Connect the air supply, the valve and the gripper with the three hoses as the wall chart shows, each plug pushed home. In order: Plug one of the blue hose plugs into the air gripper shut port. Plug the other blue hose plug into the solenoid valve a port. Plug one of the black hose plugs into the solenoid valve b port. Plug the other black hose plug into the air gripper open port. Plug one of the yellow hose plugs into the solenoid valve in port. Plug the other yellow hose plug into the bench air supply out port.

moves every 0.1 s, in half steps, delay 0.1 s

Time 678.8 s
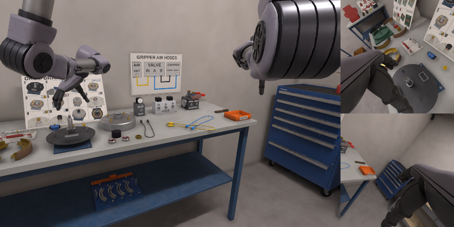C518 R586527438522591536543458580096t515488623i526605624m505606625r484606622l460602603e547498322 L390560457504598521588487546096t515512623i526395624m505394625r484394622l460398603e412508376

B511473585
B511472588
B511473588
B512473589
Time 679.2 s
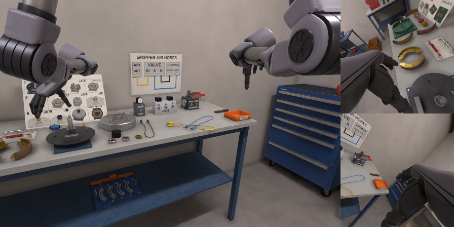C518 R578527463512591540520458588096t515488623i526605624m505606625r484606622l460602603e570498342 L384560431498598521573487567096t515512623i526395624m505394625r484394622l460398603e425508359

B512473587
R500498502502500500500 B511472587
B511472587
B511472589
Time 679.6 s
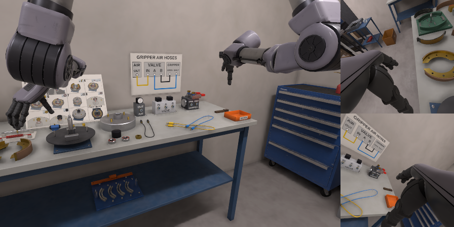C518 R563527486501590543497457590096t515488623i526605624m505606625r484606622l460602603e586498367 L384560404493598520553487584096t515512623i526395624m505394625r484394622l460398603e442508346

R500500500 B511473588
B511474584
B511473585
B511474582
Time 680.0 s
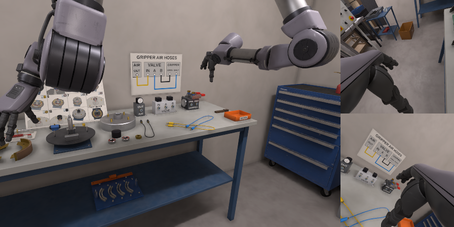C518 R545527502491590542476457587096t515488623i526605624m505606625r484606622l460602603e594498388 L389560382488598518533487594096t515512623i526395624m505394625r484394622l460398603e457508339

B510474581
B510475578
B510476576
B510477575
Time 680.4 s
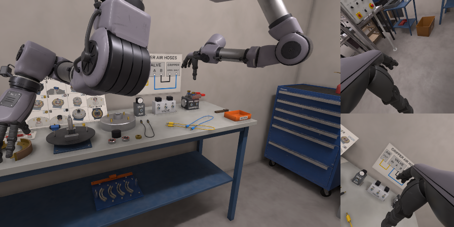C518 R523527515482590539456457579096t515488623i526605624m505606625r484606622l460602603e598498415 L401560361484598515509487599096t515512623i526395624m505394625r484394622l460398603e477508335

B509477574
B508478569
B508479568
B508480564
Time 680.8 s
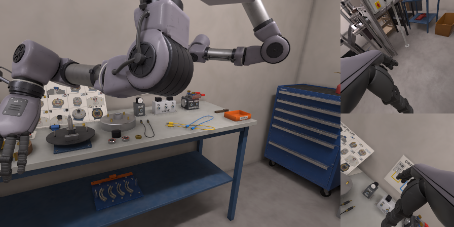C518 R499527521473590533438457566096t515488623i526605624m505606625r484606622l460602603e595498446 L417560342481598511485487598096t515512623i526395624m505394625r484394622l460398603e499509336

B508480562
B507481558
B506483554
B506485549
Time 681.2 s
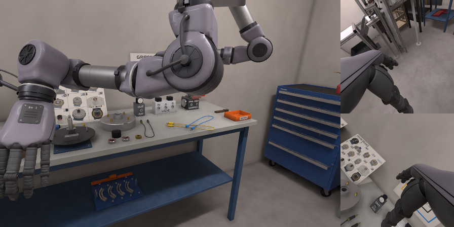C518 R480527522467590528428457554096t515488623i526605624m505606625r484606622l460602603e588498465 L431560332480598507468487594096t515512623i526395624m505394625r484394622l460398603e514509340

B506485547
B505486542
B504488539
B504489534
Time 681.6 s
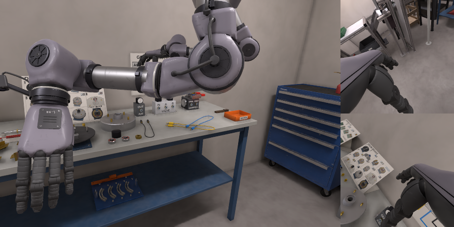C518 R468527521464590524422457546096t515488623i526605624m505606625r484606622l460602603e583498476 L441560326479598505458487590096t515512623i526395624m505394625r484394622l460398603e521509344

B503490531
B503492526
B502493522
B502494517
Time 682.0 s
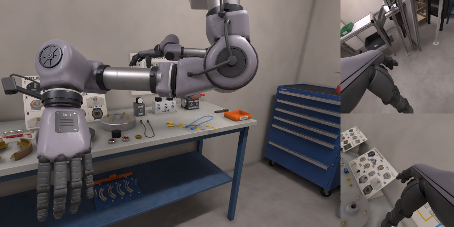C518 R459527519462590520418457539096t515488623i526605624m505606625r484606622l460602603e577498485 L449560323479598503450487586096t515512623i526395624m505394625r484394622l460398603e528509348

B501496513
B501498508
B501499504
hold
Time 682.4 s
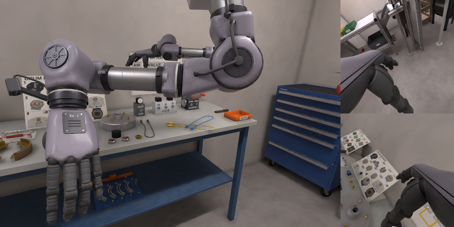C518 R455527518462590519417457536096t515488623i526605624m505606625r484606622l460602603e574498488 L453560321479598502447487584096t515512623i526395624m505394625r484394622l460398603e531509350

hold
hold
hold
hold
hold
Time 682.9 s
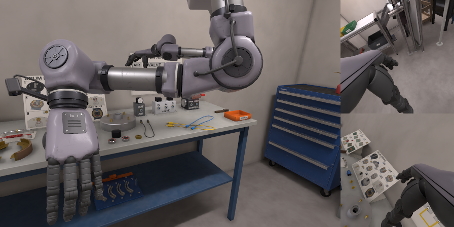C518 R455527518462590519417457536096t515488623i526605624m505606625r484606622l460602603e574498489 L453560321479598502447487584096t515512623i526395624m505394625r484394622l460398603e531509350

Rr501484501l501495502
Rr504456492l506472506
Rr505438465l512443490
Rr503453448l511443461
Rr501479458l506468454
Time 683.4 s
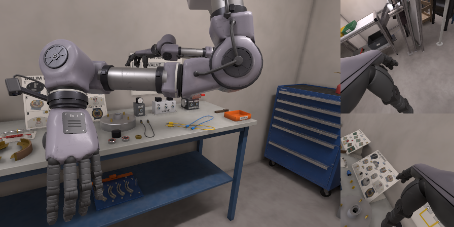C518 R455527518462590519417457536096t515488623i526605624m505606625r489549601l470556603e574498489 L453560321479598502447487584096t515512623i526395624m505394625r484394622l460398603e531509350

Rl501493470
Rr500500492l499501489
R502500500t500501500i500499500m500499500l500500495
R518508501t500504501i500496501m500495500
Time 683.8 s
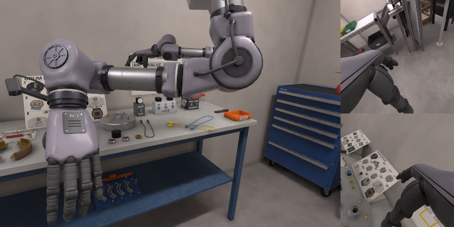C518 R455527518462590519417457536096t515488623i526605624m505606625r489540568l473538562e574498489 L453560321479598502447487584096t515512623i526395624m505394625r484394622l460398603e531509350

R542520500t500507501i499493501m500492500
R568538501500502498500t500509501i499491501m500490500
R586552501500502496500t500511500i499490500m500490500
R594564502500504494500t500511500i499490500m500489500
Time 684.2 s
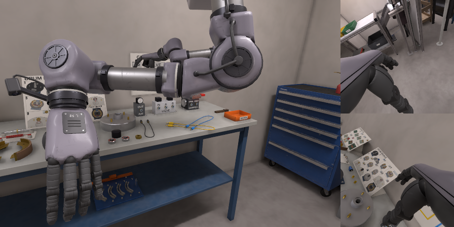C518 R466532518463591520417458537085t515497624i525596626m505597625r489540566l473538559e582491493 L452560321479598502447487584096t515512623i526395624m505394625r484394622l460398603e531509350

R598574500502506492500t500511500i499490500m500489500
R596580498508508492500t500511500i499490500m500489500
R596582498512508492500t500511500i499489500m500489500
R592584500514510491500t500511500i499490500m500489500
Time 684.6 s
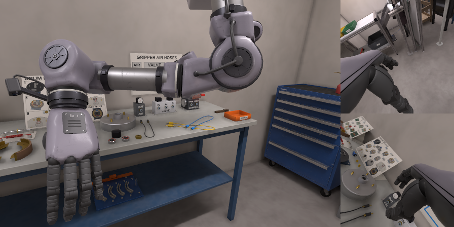C518 R487548518469591526417461539058t515510624i524583626m505583625r489540566l473538559e593477502 L453560321479598502447487584096t515512623i526395624m505394625r484394622l460398603e531509350

R592588500515510487500t500510500i499489500m500489500
R588590498511510482500t500510500i499489500m500489500
R584588499507510480500t500509500i499494500m500495500
R584592501495508478500t500503500i500495500m500495500
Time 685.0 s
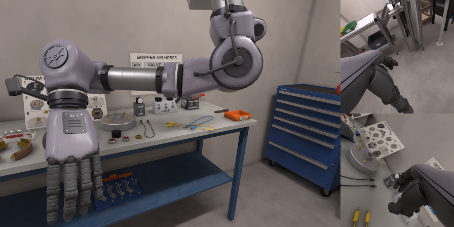C518 R507567519481591537416465541032t515523624i522569626m505569625r489540566l473538559e595475497 L453560321479598502447487584096t515512623i526395624m505394625r484394622l460398603e531509350

R580594503479506477500t500503500
R570586509465504479500t500504499i500495499m500497499
R556576508455502484500t499500500i500499500m500499500
R538558508456502490500t500501500
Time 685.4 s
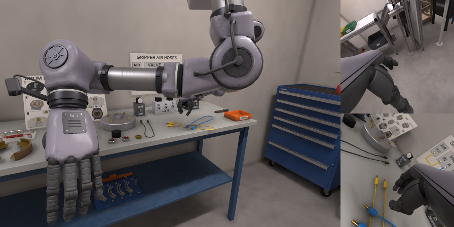C518 R525589519497599516414489549022t515528624i522564625m505566625r489540566l473538559e593477502 L453560321479598502447487584096t515512623i526395624m505394625r484394622l460398603e531509350

R524542507466504493500
R512522504480502495500
hold
hold
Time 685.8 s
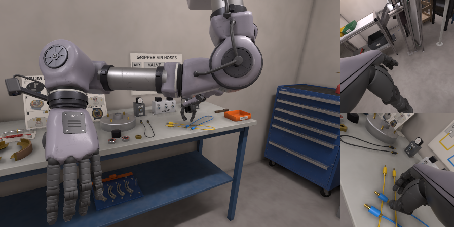C518 R528594519500600500414500551023t515528624i522566626m505566625r489540566l473538559e590478509 L452560321479598502447487584096t515512623i526395624m505394625r484394622l460398603e531509350

R500500498
R500502500
R502514500500502500500
R502528502
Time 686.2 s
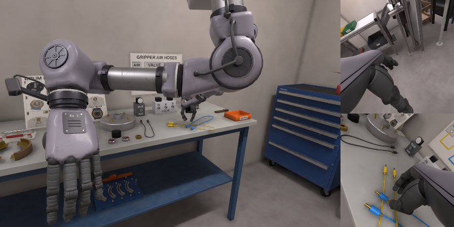C518 R529595519500600500414500552023t515528624i522566626m505566625r489540566l473538559e590478509 L453560321479598502447487584096t515512623i526395624m505394625r484394622l460398603e531509350

R502534500500502500500
R502532502
R502526500
R502522500
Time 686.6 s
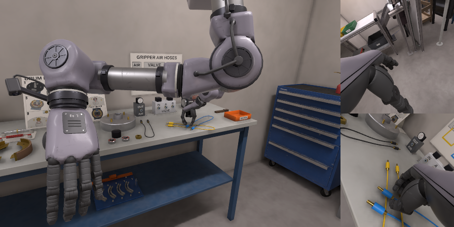C518 R529602519500600500415500552023t515528624i522566626m505566625r489540566l473538559e586483509 L453560321479598502447487584096t515512623i526395624m505394625r484394622l460398603e531509350

R500514500
R500506500
Ri500501500
hold
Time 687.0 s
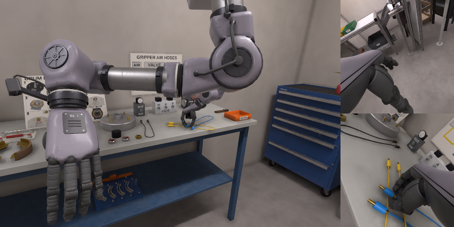C518 R529603519500600500415500552023t515527624i522565625m505566625r489540566l473538559e585484509 L453560322479598502447487584096t515512623i526395624m505394625r484394622l460398603e531509350

Ri500502500
R500500496496508502500
R498492494490516506500
R493492486490514506500
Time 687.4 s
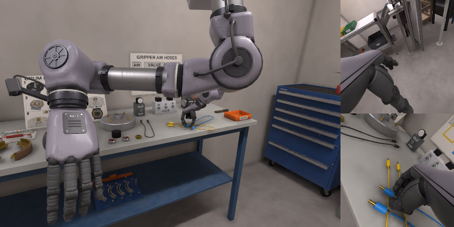C518 R529603518498600496418500557023t515528624i522566625m505566625r489540566l473538559e586484508 L453560321479598502447487584096t515512623i526395624m505394625r484394622l460398603e531509350

R489498482494508504500
R491502484i500499500
R496502494
hold
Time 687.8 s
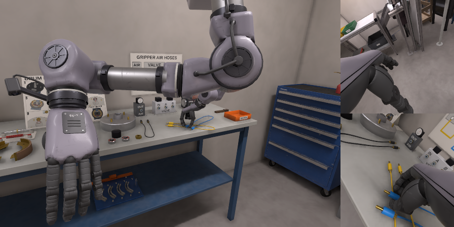C518 R527603515496600493420501560023t515528624i522566625m505566625r489540566l473538559e586484506 L452560321479598502447487584096t515512623i526395624m505394625r484394622l460398603e531509350

hold
hold
hold
Rt500501500i500499500m500499500
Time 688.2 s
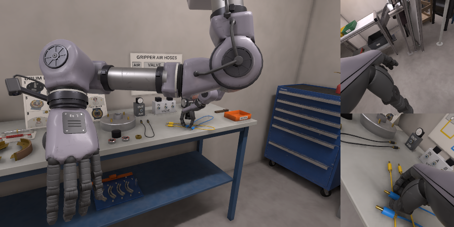C518 R527603516496600494420501560023t515528624i522566625m505566625r489540566l473538559e586484506 L453560321479598502447487584096t515512623i526395624m505394625r484394622l460398603e531509350

Rt500504500i500495500m500495500
Rt500505500m500495500
Ri499494500m500495500
Rt500504500i499494500m500495500
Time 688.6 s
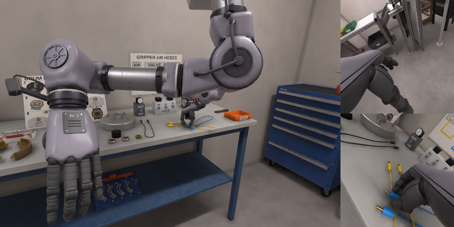C518 R527603516496600494420501560015t515532624i522562626m505561625r489540566l473538559e586484506 L453560321479598502447487584096t515512623i526395624m505394625r484394622l460398603e531509350

Rt500504500i499494500m500495500
Rt500499500i499493500m500497500
R500500498t500508498i500494498m500495498r500501499
Rt501519494i499489496m500490496r500500497l500500498
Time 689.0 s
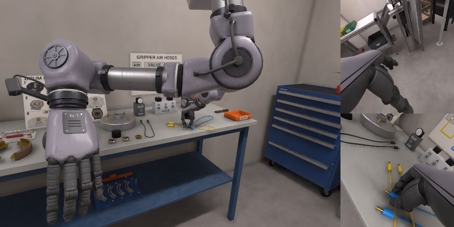C518 R527603516496600494420501560012t515531625i521557627m505558626r489540566l473538559e586484506 L452560321479598502447487584096t515512623i526395624m505394625r484394622l460398603e531509350

Rt503528489i499486493m500487493
R500498502t503528489i499486494r500500497l500500497
R504482508r500500497
R509460518502504500500r500500497l500500498
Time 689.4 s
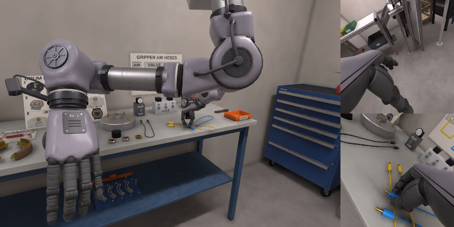C518 R527602516496600493420501560008t515533624i521556626m505556625r489540563l473538557e586484506 L452560321479598502447487584096t515512623i526395624m505394625r484394622l460398603e531509350

R518446539512518498500r500500497l500500498
R528446557524534497500r500500497l500500498
R535458565534546495500
R537470570542552494500r500501498l500501498
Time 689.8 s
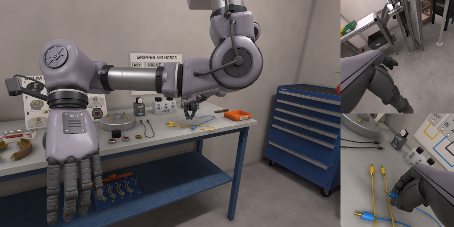C518 R532591525498600505431495572008t514533624i521556626m505556625r489540559l473538554e592478505 L453560321479598502447487584096t515512623i526395624m505394625r484394622l460398603e531509350

R535478569544554496500
R535484573542556500500
R537488580534558503500r500501499l500501498
R538492588528562509500
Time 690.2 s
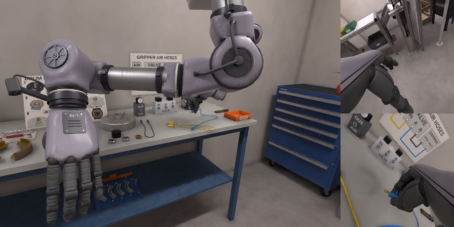C518 R540587542507595532464473589008t514533624i521556626m505556625r488541557l473539553e591481497 L453560321479598502447487584096t515512623i526395624m505394625r484394622l460398603e531509350

R540494596521564515500
R540496598515562521500r500501499l500501499
R540500602511562522500
R538502602505562524500
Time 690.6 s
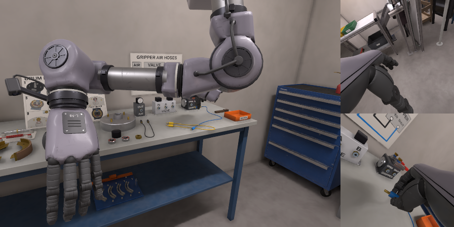C518 R549586562512591539510460591008t514533624i521556626m505556625r488542556l472540551e585486503 L453560321479598502447487584096t515512623i526395624m505394625r484394622l460398603e531509350

R534504597497562526500
R532508595489562526500
R526512589479558523500
R521514587473558525500
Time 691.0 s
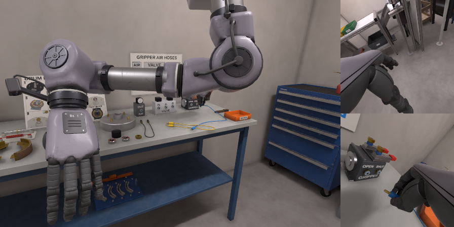C518 R558588584509596525560474576008t514533624i521556626m505556625r488543556l472540550e577485523 L453560321479598502447487584096t515512623i526395624m505394625r484394622l460398603e531509350

R513516579471554521500
R507518570471548517500
R500518554478538511500
R498514538484530507500
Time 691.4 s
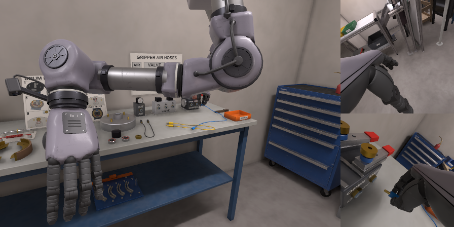C518 R560592597502600506583495556008t514533624i521556626m505556625r488543556l472540550e569482535 L452560321479598502447487584096t515512623i526395624m505394625r484394622l460398603e531509350

R497510520492518504500
hold
hold
R496500506500502498500
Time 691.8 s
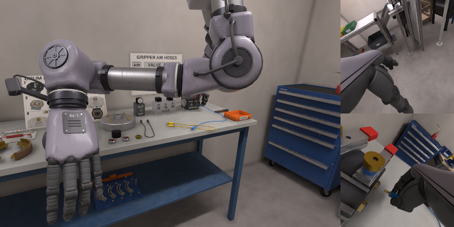C518 R559594600500600500589500546008t514533624i521556626m505556625r488543556l472540550e562485538 L453560321479598502447487584096t515512623i526395624m505394625r484394622l460398603e531509350

R491500514500504500500
R491500516
R496500512
R496500510
